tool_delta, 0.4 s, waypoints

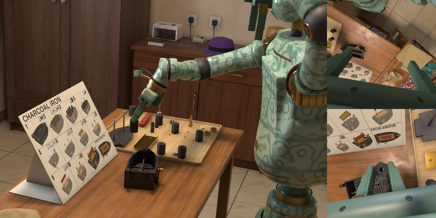R -58 675 1795, -50 86 -5, 19 17 97, 27. L 270 283 1485, -5 100 0, 0 0 -100, 110. Base. Camera 1635, 2 33 94, 100 -6 0

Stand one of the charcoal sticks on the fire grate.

R457387507511497493496 L500500500500500500500 B500500500
